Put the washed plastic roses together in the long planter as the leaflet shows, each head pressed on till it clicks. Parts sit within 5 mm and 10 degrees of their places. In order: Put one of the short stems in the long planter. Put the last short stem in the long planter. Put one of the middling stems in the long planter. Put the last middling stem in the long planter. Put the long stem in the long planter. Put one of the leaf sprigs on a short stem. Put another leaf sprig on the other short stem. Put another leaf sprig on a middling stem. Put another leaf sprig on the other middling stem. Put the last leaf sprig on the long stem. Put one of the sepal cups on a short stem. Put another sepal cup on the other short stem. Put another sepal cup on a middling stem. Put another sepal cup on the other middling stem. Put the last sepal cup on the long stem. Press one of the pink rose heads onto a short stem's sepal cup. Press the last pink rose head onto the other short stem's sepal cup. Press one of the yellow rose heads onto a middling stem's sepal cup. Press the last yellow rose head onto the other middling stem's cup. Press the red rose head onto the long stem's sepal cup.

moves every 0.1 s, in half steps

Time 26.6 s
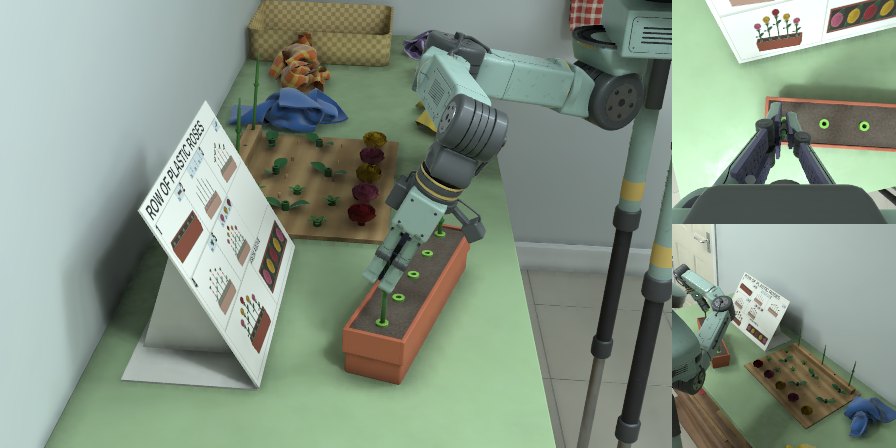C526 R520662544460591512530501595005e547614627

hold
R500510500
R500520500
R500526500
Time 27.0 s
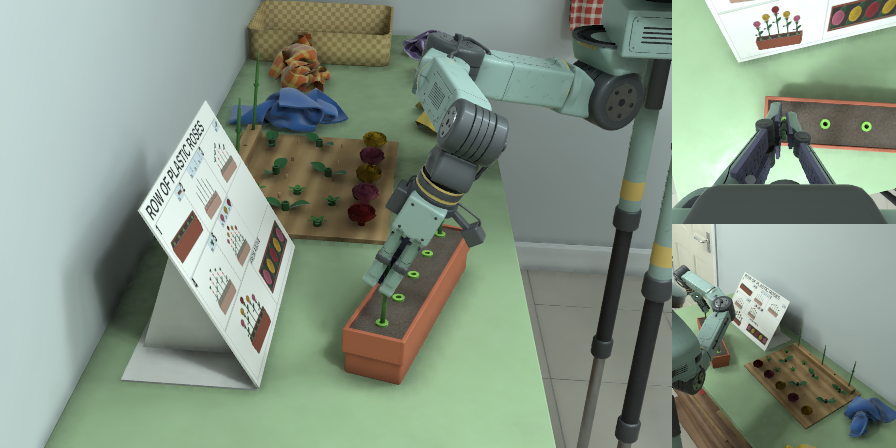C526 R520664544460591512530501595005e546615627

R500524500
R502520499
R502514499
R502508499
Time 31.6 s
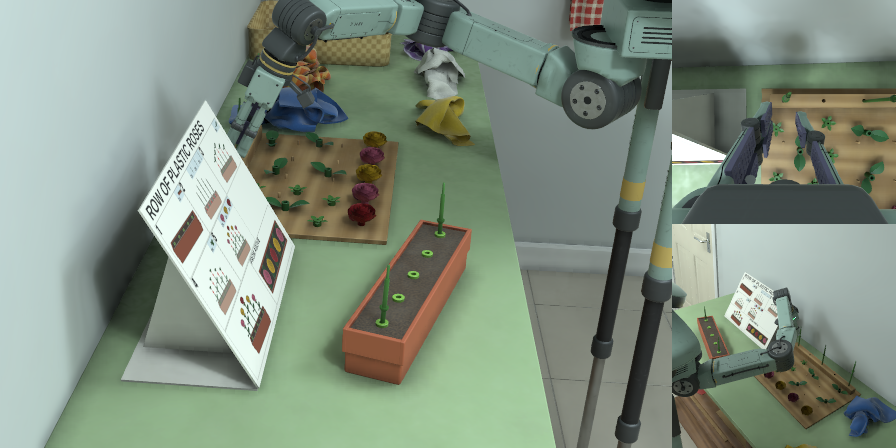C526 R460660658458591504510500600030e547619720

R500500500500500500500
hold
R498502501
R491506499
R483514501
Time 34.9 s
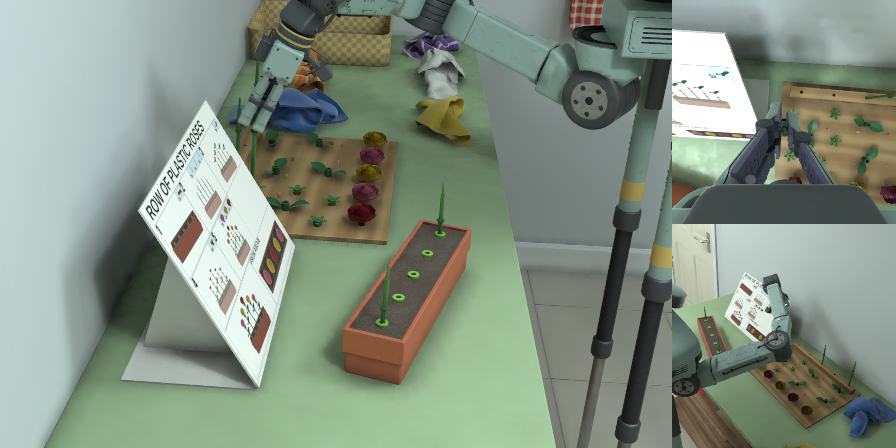C526 R470645644458591500500500600005e547611715

R588496436498488496500
R586496437499488498500
R586496437501488497500e495494489
R588496436500488496500
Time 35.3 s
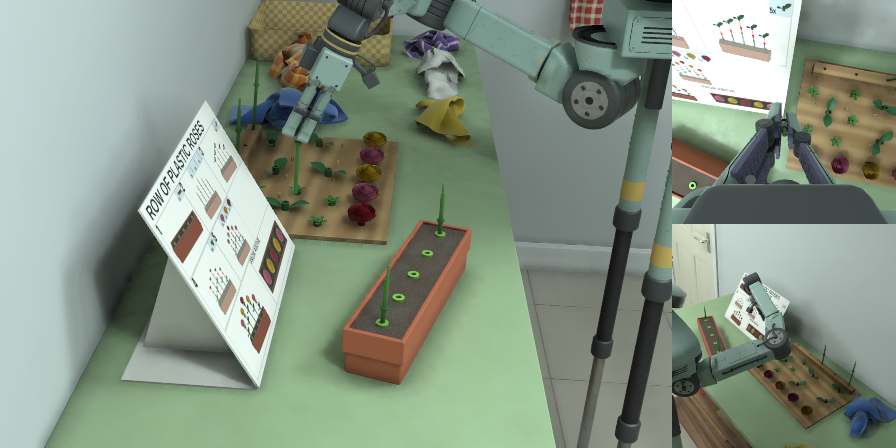C526 R489644630459591497491499600005e547609715

R586498437498488496500
R585496437499488498500
R586496437501488497500
R586496437501488497500
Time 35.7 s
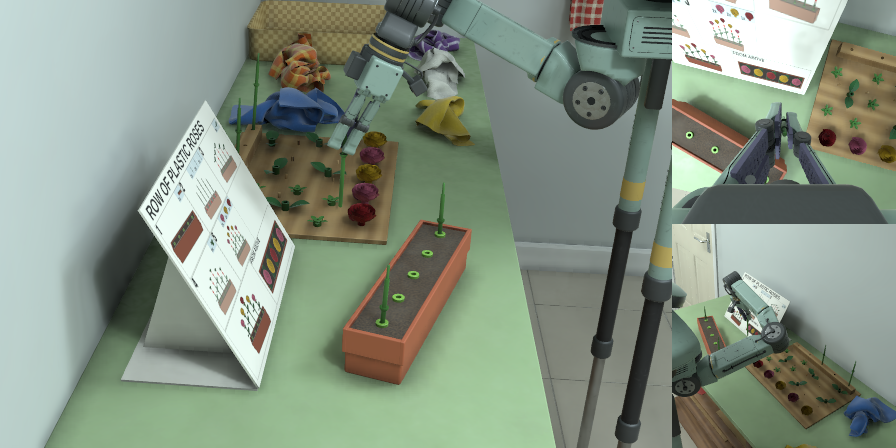C526 R508643617460592493482499598005e546606709

R586496435499486498500
R586496437498488496500
R586496437500488496500
R583498438501488497500
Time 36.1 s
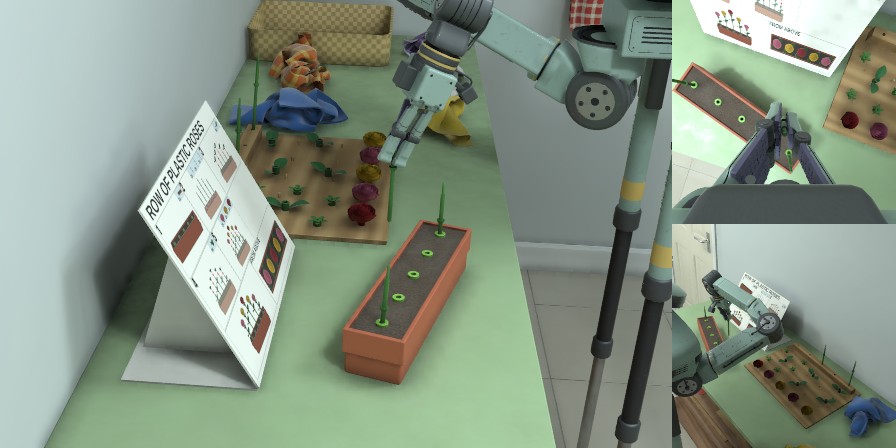C526 R527642603463592490473499596005e543601699

R569504448499490498500
R557512459499492498500
R531520476
R513524490
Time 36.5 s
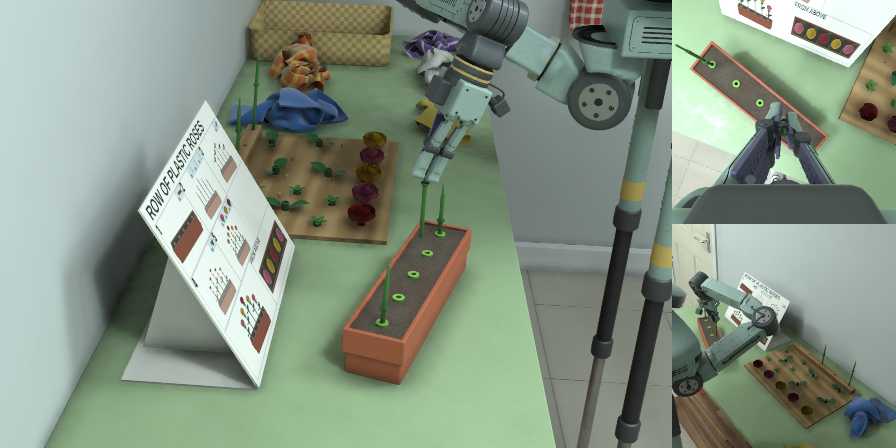C526 R537644595463592489469499595005e542599690

R504516498500498500500
hold
hold
hold
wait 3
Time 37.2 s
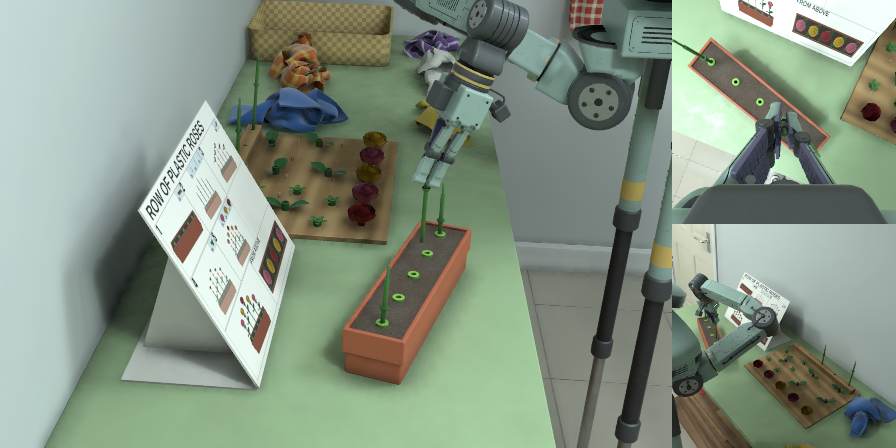C526 R537646595464592488468499595005e542599690

R505506502
R512512504
R512514504
R510514504e496510500
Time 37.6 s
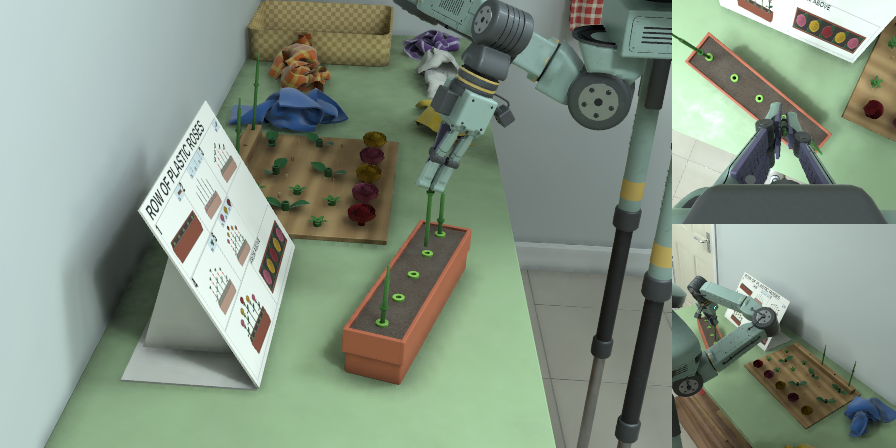C526 R539649596463592488468499595005e541600690

R508516503501500497500
R504518500
R500514500
R500510500
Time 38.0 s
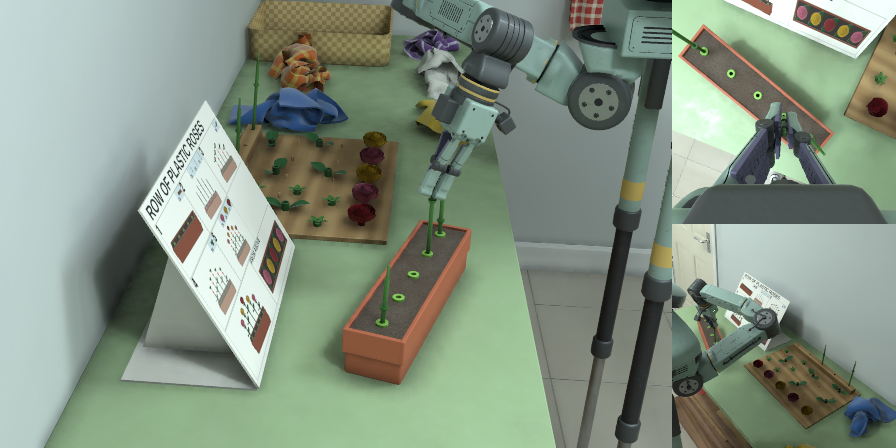C526 R540652596464593489468499595005e540602690

R500508500
R500504500
hold
hold
R500510500
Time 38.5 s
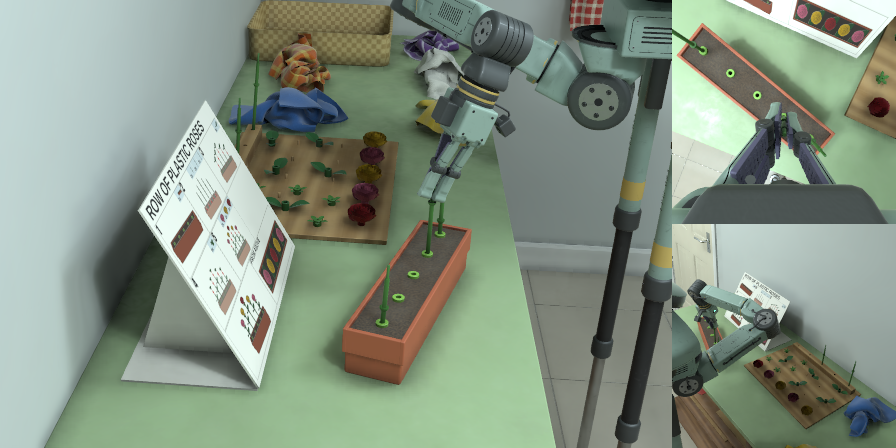C526 R540653596464593489468499595005e540602690

R500520500
R500524500
R500524500
R500520500
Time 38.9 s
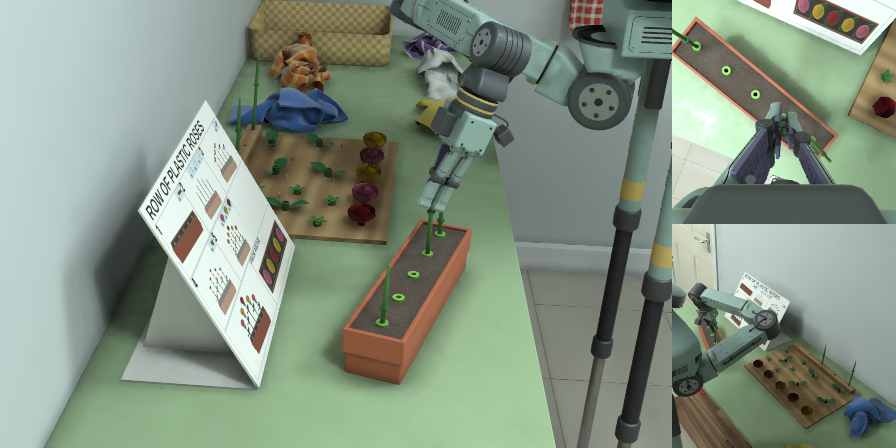C526 R540657596464593489468499595005e539604690

R500514500
R500508500
R500506500500500500516
hold
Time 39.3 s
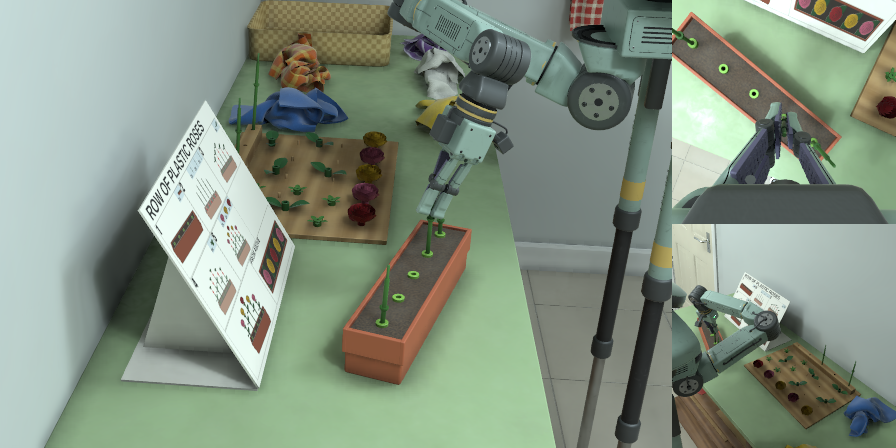C526 R540660596464593489468499595005e539605690

hold
hold
hold
hold
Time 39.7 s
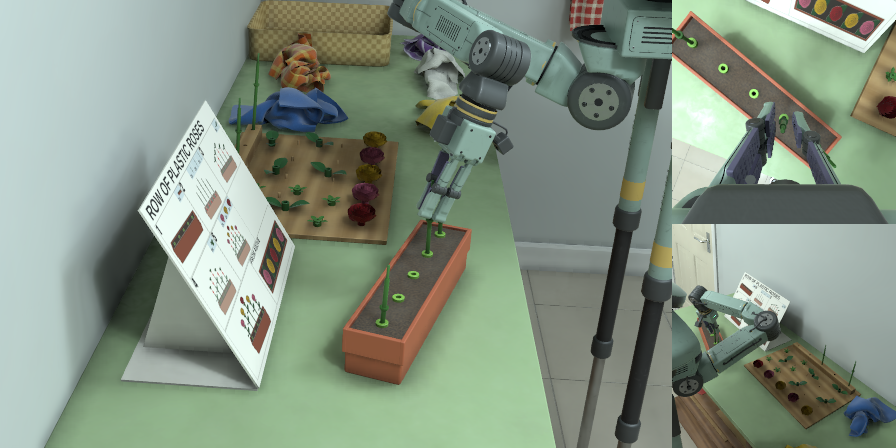C526 R540660596464593489468499595022e539605690

hold
hold
hold
hold
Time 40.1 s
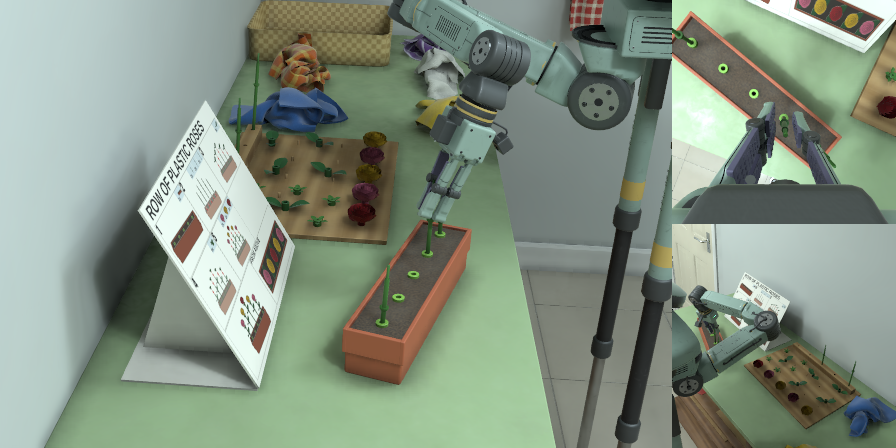C526 R540660596464593489468499595022e539605690

hold
hold
hold
hold
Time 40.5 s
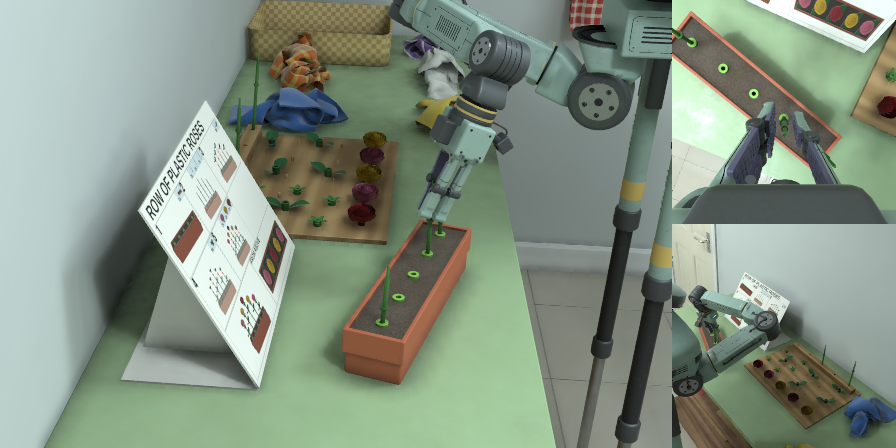C526 R540660596464593489468499595022e539605690

R500472500
R500444500500502500508
R499426503498506501500
R491424510499510503500
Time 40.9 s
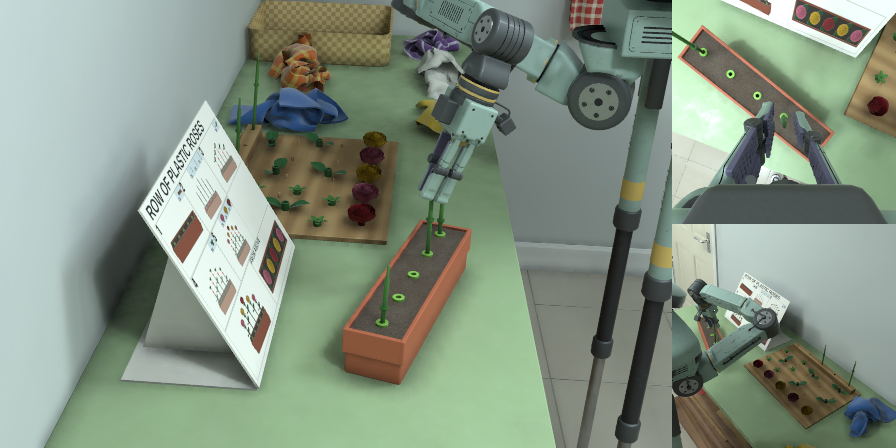C526 R540650596464593489470500595028e541601691

R471438536499516503500
R451462565499518503500
R440488585500516500500
R439508588500512500500
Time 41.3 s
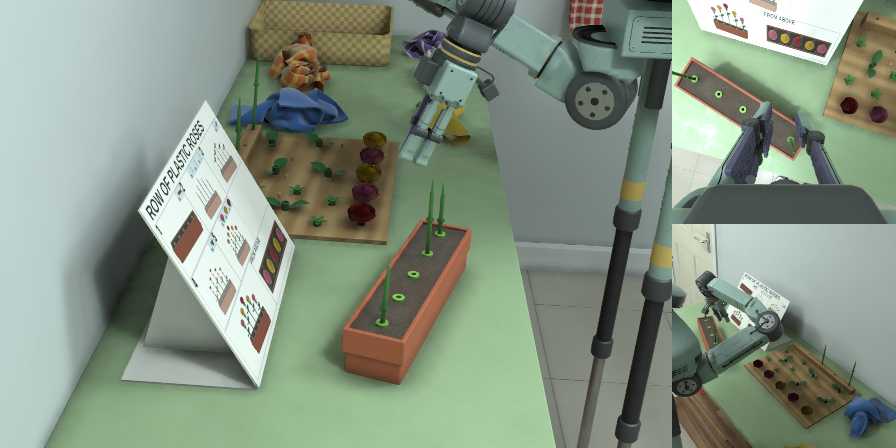C526 R531641609462592493482500598030e545599702

R439516588501510502500
R438518590501510502500e524538579
R438518590501510502500e526540574
R437516593501510502500
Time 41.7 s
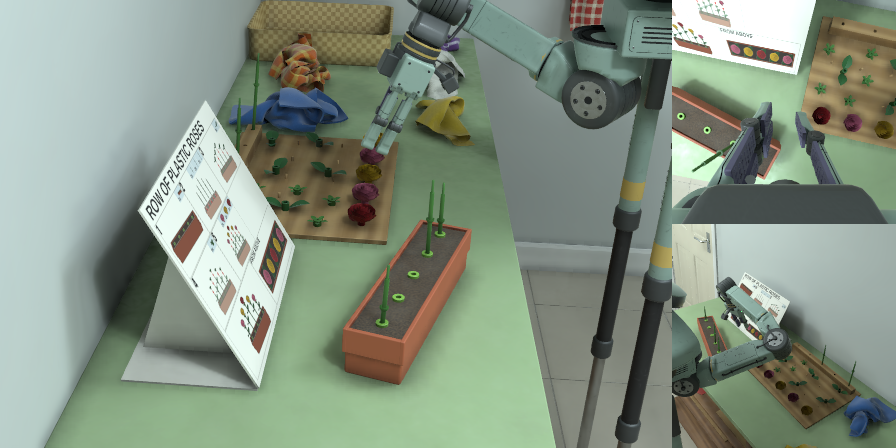C526 R517644629461592495489500599030e551607719

R439516590501508502500
R438516590501510502500
R439516590501510502500
R438518590501510502500
